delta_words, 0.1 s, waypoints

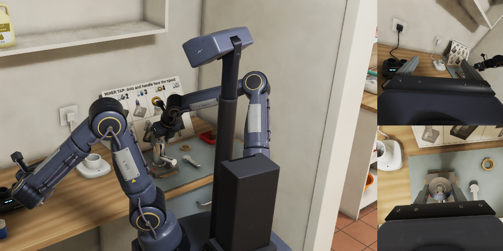R -87 888 1721, -28 89 36, 79 0 61, 56. L -438 753 1314, -10 7 99, 91 -40 12, 110. Base. Camera 1843, 2 42 91, 100 -4 0

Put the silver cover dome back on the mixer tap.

R left 2 up 2 away 1 tipaway 0 close 10 L right 0 B500501500
